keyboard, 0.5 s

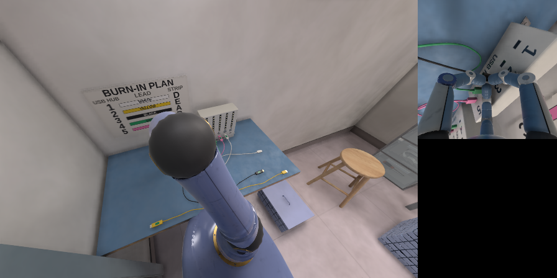R -186 587 471, -16 89 43, -32 -46 83, 7, tips 0 -12 133, 10 4 133, -11 5 133. Base. Camera 1419, 0 73 69, 100 0 0

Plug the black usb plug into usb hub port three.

> d2 f5 s4 k3 l1 x1 index 0 -3 -1 middle 0 -3 -1
